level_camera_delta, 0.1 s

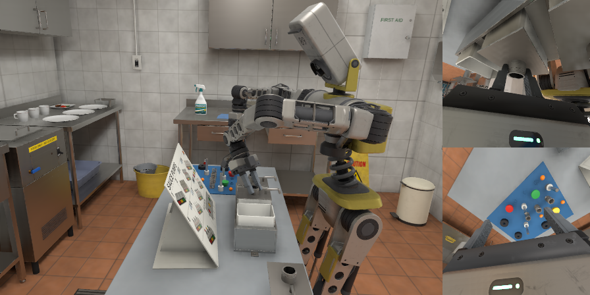R 88 375 1446, 0 100 0, -55 0 -84, 110. L 133 468 1053, 39 81 -44, 75 0 66, 33. Base. Camera 607, 1 29 96, 100 -2 0

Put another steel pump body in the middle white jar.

R500500500 L500501500500500500517
